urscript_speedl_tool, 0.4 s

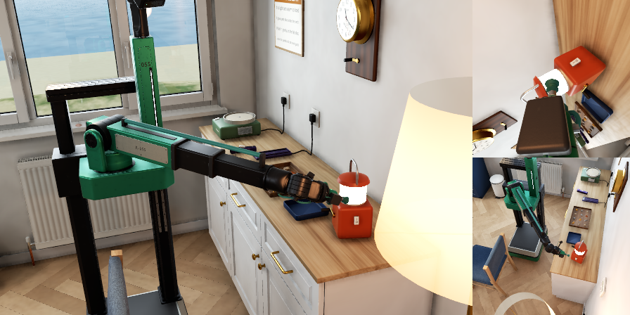R 323 703 1392, 83 45 33, -42 89 -17, 40. Camera 893, -2 36 93, 100 5 0

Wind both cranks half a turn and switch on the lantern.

speedl(in_tool([-0.001, -0.014, -0.022, 0.00, 0.03, 0.01]), a=5)
rq_move(0)
